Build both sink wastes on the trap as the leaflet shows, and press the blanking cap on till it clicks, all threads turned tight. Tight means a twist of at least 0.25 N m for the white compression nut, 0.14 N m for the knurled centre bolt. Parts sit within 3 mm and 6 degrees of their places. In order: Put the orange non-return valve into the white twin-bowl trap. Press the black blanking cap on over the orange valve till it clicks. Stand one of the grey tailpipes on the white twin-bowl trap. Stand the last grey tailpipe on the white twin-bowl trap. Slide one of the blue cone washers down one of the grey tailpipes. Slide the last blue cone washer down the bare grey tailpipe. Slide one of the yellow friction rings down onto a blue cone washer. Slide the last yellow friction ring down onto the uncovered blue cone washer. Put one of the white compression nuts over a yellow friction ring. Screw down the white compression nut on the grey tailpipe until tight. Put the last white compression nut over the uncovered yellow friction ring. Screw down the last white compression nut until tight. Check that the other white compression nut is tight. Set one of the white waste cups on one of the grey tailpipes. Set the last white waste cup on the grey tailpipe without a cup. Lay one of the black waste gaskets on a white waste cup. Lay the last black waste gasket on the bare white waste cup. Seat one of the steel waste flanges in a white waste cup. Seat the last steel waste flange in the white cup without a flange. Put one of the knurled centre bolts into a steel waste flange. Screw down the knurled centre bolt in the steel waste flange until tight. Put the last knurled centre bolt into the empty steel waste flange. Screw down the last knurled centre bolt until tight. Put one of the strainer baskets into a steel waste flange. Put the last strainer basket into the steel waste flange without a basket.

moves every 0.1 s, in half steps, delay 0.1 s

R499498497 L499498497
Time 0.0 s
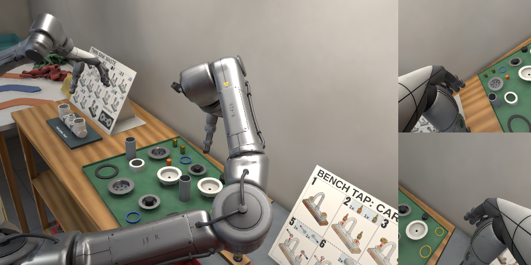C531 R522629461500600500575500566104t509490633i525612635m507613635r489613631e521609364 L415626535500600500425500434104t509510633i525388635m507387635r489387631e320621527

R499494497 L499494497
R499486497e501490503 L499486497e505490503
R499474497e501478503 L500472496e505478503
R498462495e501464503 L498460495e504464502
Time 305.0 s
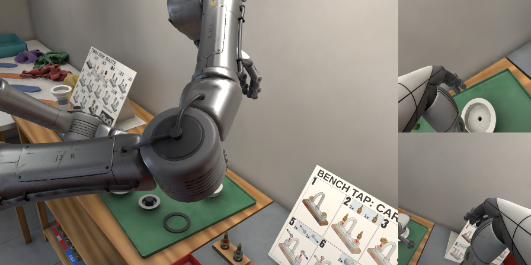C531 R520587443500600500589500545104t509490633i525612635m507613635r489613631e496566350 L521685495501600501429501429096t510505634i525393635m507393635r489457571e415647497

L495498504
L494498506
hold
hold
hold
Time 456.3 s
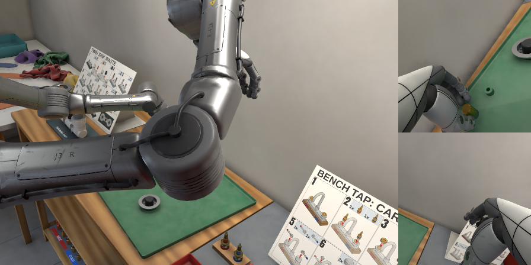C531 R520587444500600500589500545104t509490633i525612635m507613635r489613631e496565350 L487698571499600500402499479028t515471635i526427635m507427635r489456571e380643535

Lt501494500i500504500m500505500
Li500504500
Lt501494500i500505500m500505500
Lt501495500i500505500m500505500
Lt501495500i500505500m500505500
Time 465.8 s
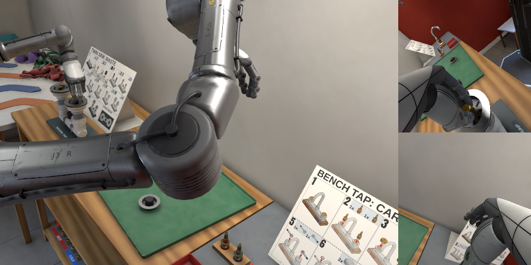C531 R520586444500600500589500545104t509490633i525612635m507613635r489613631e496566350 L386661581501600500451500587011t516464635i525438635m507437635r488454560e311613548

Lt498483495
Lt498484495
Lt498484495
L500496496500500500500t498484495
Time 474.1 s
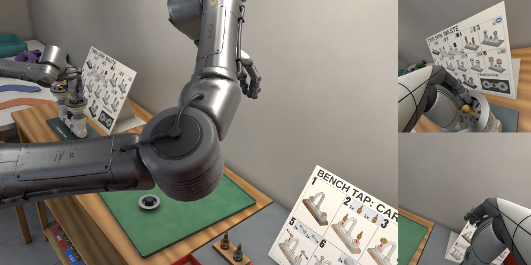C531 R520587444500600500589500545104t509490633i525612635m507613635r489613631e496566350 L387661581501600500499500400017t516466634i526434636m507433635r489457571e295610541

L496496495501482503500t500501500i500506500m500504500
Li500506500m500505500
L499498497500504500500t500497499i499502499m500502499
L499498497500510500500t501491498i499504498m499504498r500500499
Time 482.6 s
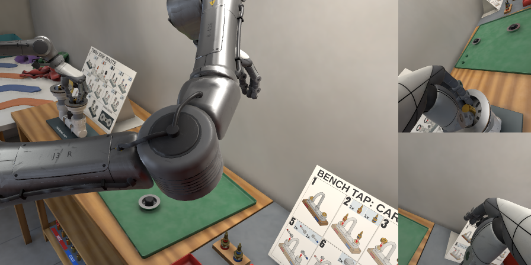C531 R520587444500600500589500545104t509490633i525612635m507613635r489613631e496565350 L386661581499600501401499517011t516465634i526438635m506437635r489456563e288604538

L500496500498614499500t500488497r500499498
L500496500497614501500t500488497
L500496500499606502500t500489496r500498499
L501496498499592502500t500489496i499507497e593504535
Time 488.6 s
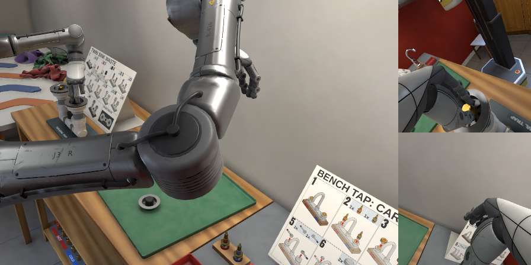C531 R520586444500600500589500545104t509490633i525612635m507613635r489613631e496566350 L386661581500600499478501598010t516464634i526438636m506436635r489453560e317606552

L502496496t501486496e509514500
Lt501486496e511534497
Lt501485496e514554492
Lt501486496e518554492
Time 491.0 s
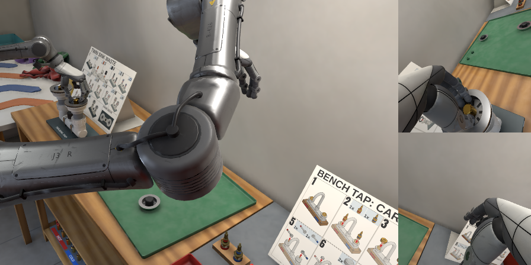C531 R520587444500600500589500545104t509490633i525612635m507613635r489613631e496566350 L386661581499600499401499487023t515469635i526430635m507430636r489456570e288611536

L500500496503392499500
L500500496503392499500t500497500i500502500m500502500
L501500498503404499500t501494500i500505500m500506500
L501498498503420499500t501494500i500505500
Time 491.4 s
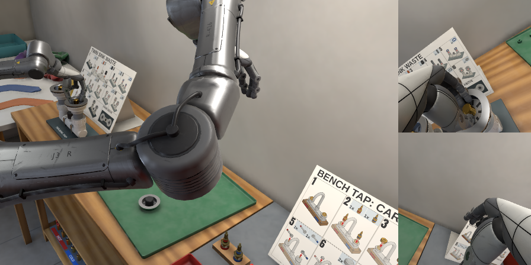C531 R520586444500600500589500545104t509490633i525612635m507613635r489613631e496566350 L386661581500600499438499421021t515468635i526431635m507431636r489457571e286622531

L499498497502448501500t501494500i500505500m500506500
L499498497502472501500t500499500i500505500m500506500
Lt500500499i500506500m500501499
L499500497502500501500i500506500
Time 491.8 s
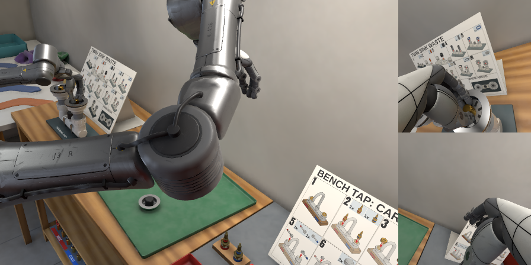C531 R520587444500600500589500545104t509490633i525612635m507613635r489613631e496566350 L386661581501600500467500406014t516466635i526437636m507436637r489457571e292629532

L497500496502508501500t501493498i499501499m499504498
L498498495502516501500t502487497i499502498m499507498r500500498
L497496496500534500500t502485497i499503498m499508498r500500497
L499496497500554500500t501487497i499506498r500500497
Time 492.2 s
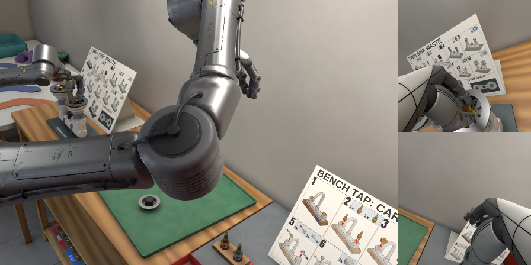C531 R520587444500600500589500545104t509490633i525612635m507613635r489613631e496566350 L386661581500600500459500409011t516465634i526438635m507437636r489456570e292628532

L499498497500578500500t501486496m500508497r500500497
L498498499500598500500t501485496i498506498r500500497e468432505
L496500498500608500500t501484495i498506498m500509496r500500497
L498500499498608499500t501483495i498507498r500500497e507430529
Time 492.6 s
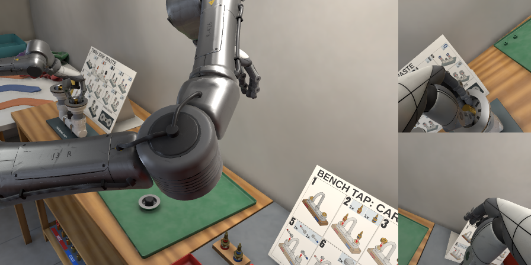C531 R520586444500600500589500545104t509490633i525612635m507613635r489613631e496566350 L386661581499600500414499448011t516464635i526439635m507437636r489456566e285618531

L497500501498608499500t501483495r500499497
L498498499498610499500t501483495r500499497
L500498500498610499500t501483495i499507497
L500498500498610499500t501483495r500499498
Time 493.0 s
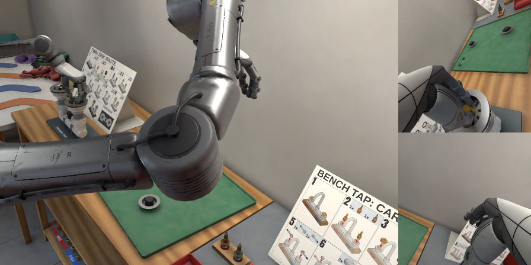C531 R520587444500600500589500545104t509490633i525612635m507613635r489613631e496566350 L386661581499600500403499524010t516464635i525439636m507437636r489455562e289608538

L500498500498610499500t501483494
L501498498500610500500t501484495r500499499
L501498498499600502500t501484495r500499499
L501498498499586502500t500484495e586494534
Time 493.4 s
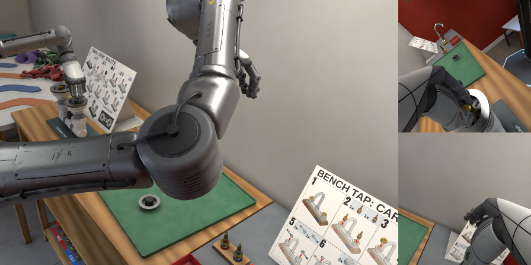C531 R520587444500600500589500545104t509490633i525612635m507613635r489613631e496566350 L386661581501600500448500585010t516464635i526438635m507437636r489454561e307609548

L501496498501554503500t500484495
L501496498502522501500t500484495
Lt500484495
Lt500484495
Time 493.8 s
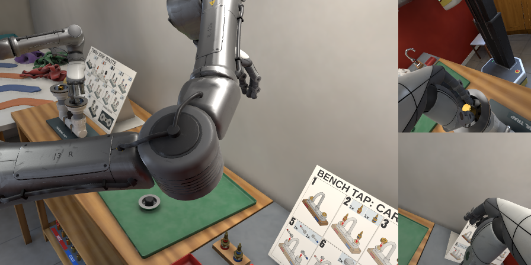C531 R520587444500600500589500545104t509490633i525612635m507613635r489613631e496566350 L386661581501600500478500598010t516464635i526438635m507437636r489454560e317608552

Lt500487496i498506498m500508497
Lt500495499i499502499m500503499e507492504
L502494496499498502500t500501500i500499500m499500500
L501494498500494500500m500499500e503486504
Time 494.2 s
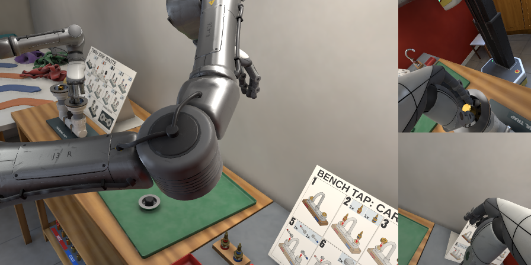C531 R520586444500600500589500545104t509490633i525612635m507613635r489613631e496566350 L386661581500600500478500598012t516465635i526437635m507436636r489454560e318607552

L499494497500486500500e494492499
L497494496500464500500t500500499i500500499m500499500
L497494496500440500500t500502500i500498500m500497500
L497496496502418501500t499505499i500494499m500493499r500501503
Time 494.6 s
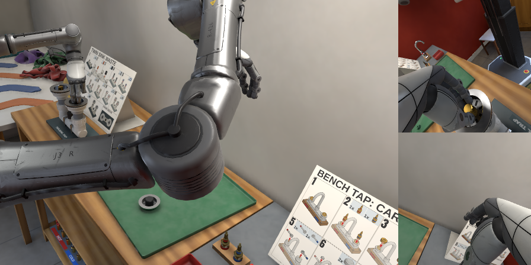C531 R520587444500600500589500545104t509490633i525612635m507613635r489613631e496566350 L386661581500600499460501592015t516466635i527435635m507435636r489454560e315605552

L497498496500400500500i499493500m500495499r500501506e417454468
L497498496501392498500t500502500i499496500r500501506
L496496495501392498500r500501506
L497498496501400498500t500498500i500501500r500501505
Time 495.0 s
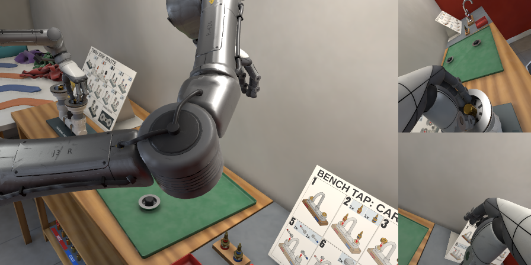C531 R520586444500600500589500545104t509490633i525612635m507613635r489613631e496565350 L386661581499600500410499543025t515470634i526429635m507430636r489455566e299595546

L499498497502410496500r500501504
L500498496502418496500e468454476
L499498493501422498500e467518477
Re501506507 L499498493501424498500e463590475
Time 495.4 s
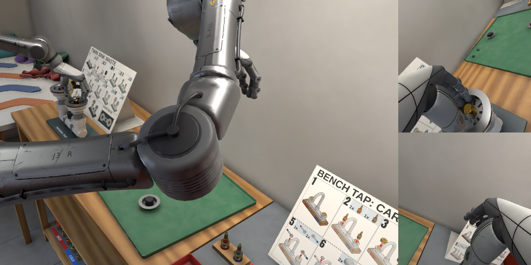C531 R520587444500600500589500545104t509490633i525612635m507613635r489613631e496566350 L386661581499600499402499481023t515469634i526430635m507430635r489456571e288582539

L500496496504416497500e477612480
Re501494503 L499500497503404499500
L501500498503402499500t500497500i500503500m500504500e523588504
L504498497503412499500t501496500i500504500m500505500
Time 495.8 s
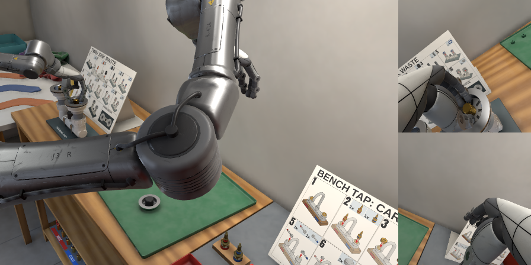C531 R520586444500600500589500545104t509490633i525612635m507613635r489613631e496566350 L386661581500600499432499426023t515469634i526430635m507430636r489456571e283601535

L502500496503436499500i500504500m500506500
L501498498502464501500t501496500i500504500m500506500
L498498499502484501500t500501500i500504500m500503500
Li500504500m500500499
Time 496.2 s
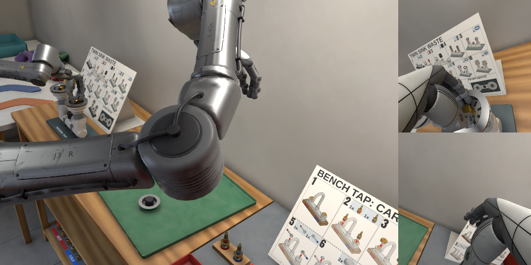C531 R520587444500600500589500545104t509490633i525612635m507613635r489613631e496566350 L386661581501600500466500406015t516466635i526435635m507436636r489456571e289611537

L497498496502504501500i500505500
L499498497502512501500i500505500
L499498497500526500500t500495499i499501499m500504499
L497498496500546500500t501491498i499502499m500506499r500500497
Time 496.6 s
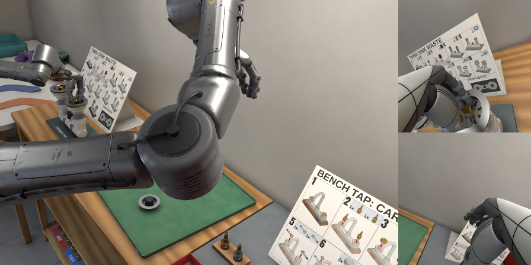C531 R520587444500600500589500545104t509490633i525612635m507613635r489613631e496566350 L386661581500600500461501408014t516468634i526439636m507435635r489456571e289611537

L496498495500568500500t501491498i499501499m500505499
L496498495500590500500t501492498i499503499r500500497
L496498498500600500500t500491497i499504498m499505497r500500497
L496498498498594499500t500490497i499505498m499507497r500500497
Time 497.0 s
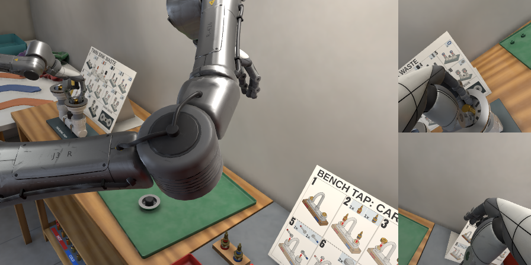C531 R520586444500600500589500545104t509490633i525612635m507613635r489613631e496566350 L386661581499600500419500441012t516465634i526438635m507436636r489456568e283602535

L498498499498586499500t500489497i499506498m499508497r500500497
L497498501500584500500t500488497r500499497e537484527
L497496501500586500500t500488497r500499497
L497496501498592499500t500488497r500499497
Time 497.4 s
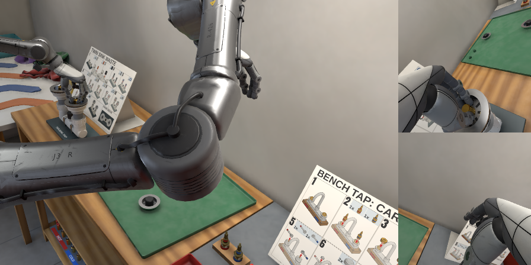C531 R520587443500600500589500545104t509490633i525612635m507613635r489613631e496566350 L386662581499600500400499500011t516464634i526439635m506437635r489456564e287588539

L500498500498600499500t500488497
L500496500498608499500t500489496r500499498
L500496500500610500500t500489496
L501498498499606502500t499489496m500508496r500499499
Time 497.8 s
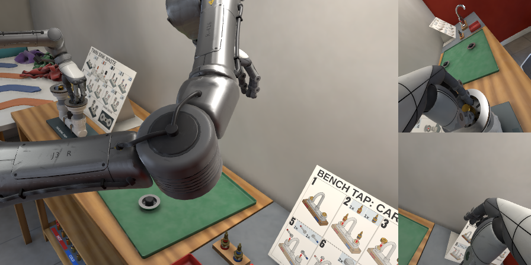C531 R520586444500600500589500545104t509490633i525612635m507613635r489613631e496565350 L386661581501600500426500567010t516464634i526438635m506436636r489454561e299598546

L501496498499594502500t499489496
L501496498499572502500t499489497
L501496498501538503500t499489497
Lt499489497
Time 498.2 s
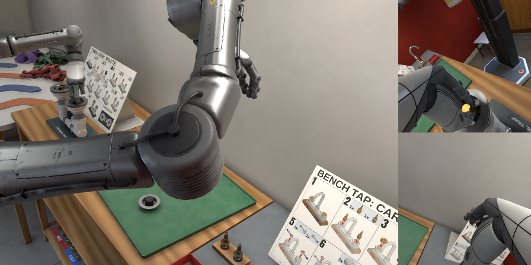C531 R520587444500600500589500545104t509490633i525612635m507613635r489613631e496565350 L386662581500600499476501597011t516464634i526438635m506437635r489454560e316606552

Lt499489497
Lt499489497
Lt499494498i499503499m500504498
L501494498500498500500t500499500i500501500m500501500
L501492498501496498500t500501500i500499500m500499500
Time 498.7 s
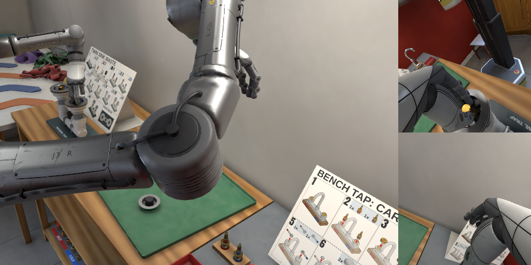C531 R520586444500600500589500545104t509490633i525612635m507613635r489613631e496565350 L386662581500600500478500598011t516465634i526438635m506436635r489454560e318606552

L502490496501492498500
L500492496500478500500t500501499i500500499m500499499
L499494497500452500500t500501500i500500499
L497496496500428500500t499503500i500497500m500496500
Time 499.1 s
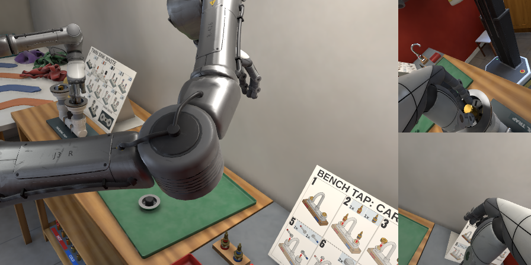C531 R520587444500600500589500545104t509490633i525612635m507613635r489613631e496565350 L386661581500600500466500594015t516467634i526436635m506435635r489454560e316605552

L495498497500408500500i499497500e423460474
L496498495501396498500t500501500
L497496496501392498500i500497500m500498500r500502505
L497496496501396498500i500497500r500503507
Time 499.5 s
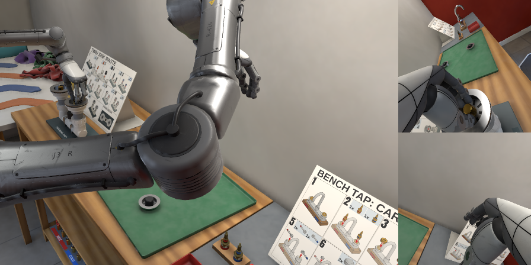C531 R520586444500600500589500545104t509490633i525612635m507613635r489613631e496566350 L386661581499600500415499552021t515469634i526433635m506431635r489454560e300597547

L499498497501406498500r500502508
L500498496502414496500r500501506
L501498494502418496500r500500504e465488476
Re500498504 L499498493501420498500e460568473
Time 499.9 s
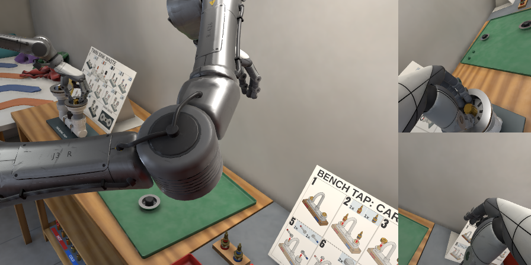C531 R520587444500600500589500545104t509490633i525612635m507613635r489613631e496566350 L386661581499600499401499488022t515468634i526430635m506430635r489457569e289584540

L498498495501418498500r500500501e469626474
L499500497503406499500r500500501e490630481
L501500498503400499500t500499500i500502500m500501500
L504498497505408498500t501496500i500504500m500504500
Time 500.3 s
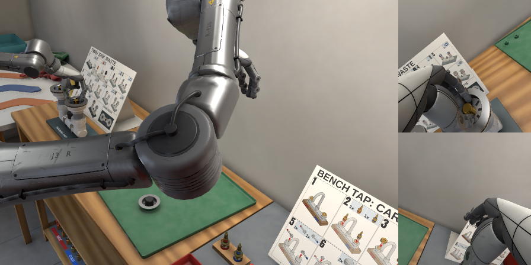C531 R520586444500600500589500545104t509490633i525612635m507613635r489613631e495566350 L386661581500600498427499431022t515468634i526430635m506430635r489457571e283603535

L502500496504424500500i500504500
L500500496502452501500i500505500m500504500
L499498497502476501500t500502500i500505500m500504500
Li500505500m500504500
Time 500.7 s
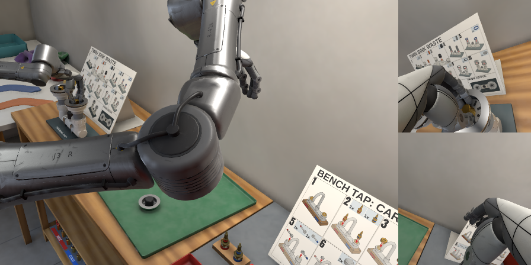C531 R520587444500600500589500545104t509490633i525612635m507613635r489613631e495565350 L386661581500600500465500406015t516466634i526435635m506434635r489457571e289613536

L496498498500502500500i500505500m500499500
L499498497500510500500t500498500i500501500m500501500
L497498496500518500500t501493499i499503499m500503499r500500499
L497498496500538500500t501489498i499504498m500505498r500500497
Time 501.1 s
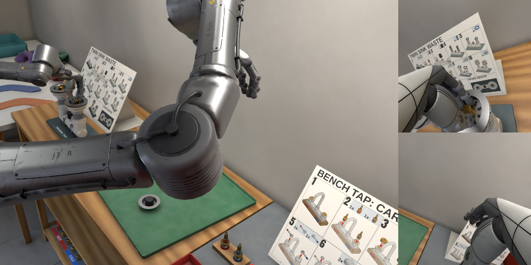C531 R520587444500600500589500545104t509490633i525612635m507613635r489613631e495565350 L386661581500600500463500407014t516467634i526438636m507435636r489457571e289614537

L497498496500558500500t500492498i499504498
L497498496500582500500t500492498i499504498r500500497
L496498498500600500500t500491497i499505498m500505498r500500497
L496498498500598500500t500490497i499506498m500506497r500500497
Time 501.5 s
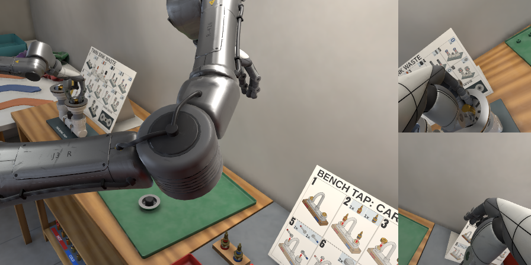C531 R520586444500600500589500545104t509490633i525612635m507613635r489613631e495565350 L386662581499600499424499435011t516465634i526438635m507436635r489457568e284607534

L498498499501592498500t500489497i498507498m500507497r500500497
L497498501501588498500t500490497r500499497e533462527
L497496501498588499500t500489497r500499497e542518528
L500496500498594499500t500489497r500499497
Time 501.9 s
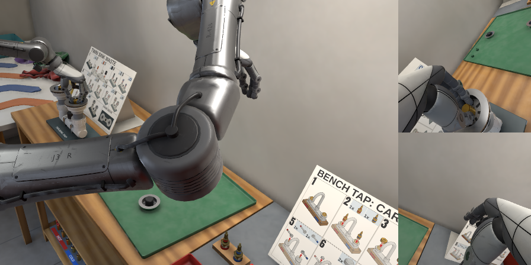C531 R520587443500600500589500545104t509490633i525612635m507613635r489613631e495566350 L386662581499600501400499496011t516464634i525438635m507436635r489456564e286591538

L500498500498602499500t500490497
L500498500498608499500t500489496r500499498
L500496500500610500500t500489496
L501496498500606500500t500490497r500498499
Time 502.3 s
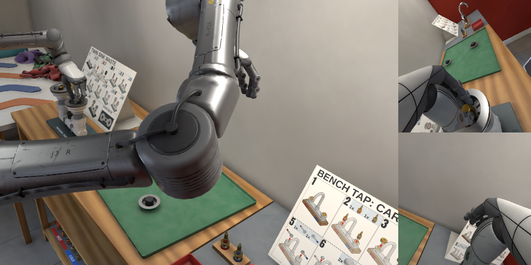C531 R520586444500600500589500545104t509490633i525612635m507613635r489613631e496565350 L386662581500600500423500564011t516464633i525438635m507436635r489455561e299600545

L501496498499598502500t500489497
L501496498501578503500t500489497
L501496498501544503500t500489497
Lt499489497
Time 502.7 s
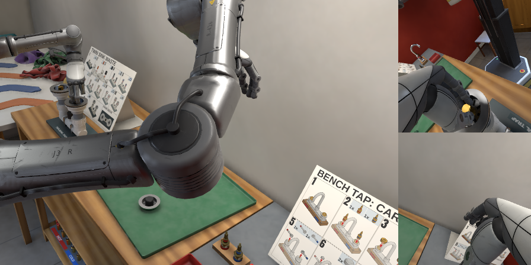C531 R520587444500600500589500545104t509490633i525612635m507613635r489613631e496565350 L386662581500600500475500597011t516464633i525438635m507436635r489453560e316607551

L501496498500504500500t499489497
Lt499489497
Lt499489496
Lt499493498i499504498m500504498
L501494498500498500500t500498500i500501500m500501500
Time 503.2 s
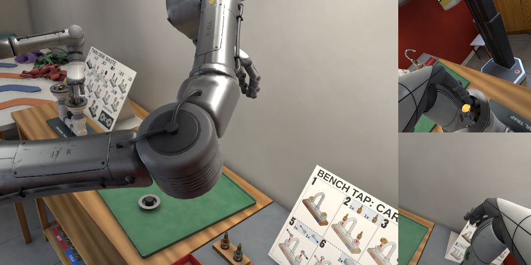C531 R520586444500600500589500545104t509490633i525612635m507613635r489613631e496565350 L386662581500600499478501598011t516464633i525438635m507436635r489453560e318607552

L501492498500496500500t500501500i500499500m500499500
L502490496502492501500
L500490496502482501500t500501500i499500500
L499494497500458500500t500501500i499500500m500499500
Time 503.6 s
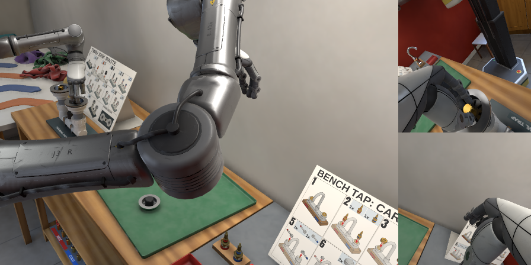C531 R520587444500600500589500545104t509490633i525612635m507613635r489613631e496565350 L386661581500600500474500597015t516466634i526435636m507435635r489453560e317607552

L497496496501434498500t499503500i500498499m500496500
L496498495501412498500i500497499e421470473
L496498498501398498500
L497498496501392498500i500497500m500498500r500501503
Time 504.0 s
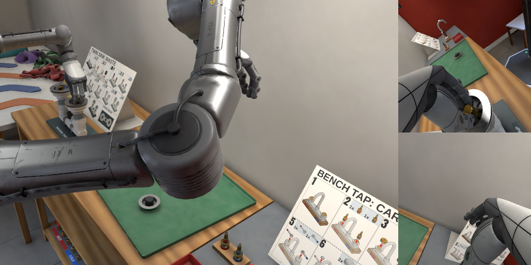C531 R520587444500600500589500545104t509490633i525612635m507613635r489613631e496565350 L386661581499600500429499571020t515469634i525433635m507432635r489453560e306602548

L497498496501394498500t500499500i500497500r500502506
Re500502504 L497496496501402498500r500503507e440440467
L499498497501408498500i500499500r500502507
L501498494502416496500r500501505e467476477
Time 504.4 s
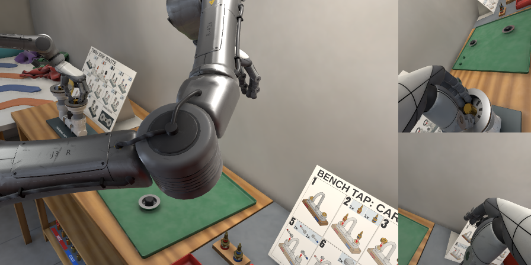C531 R520587444500600500589500545104t509490633i525612635m507613635r489613631e495565350 L386661581498600500400498504022t515468634i525430635m507430635r489456567e290591541

Re502504505 L500498491502418496500e463554473
L498500495502416496500t500501500e471608473
L501500498504406497500r500500501
L501500498503400499500t500499500i500501500m500502500
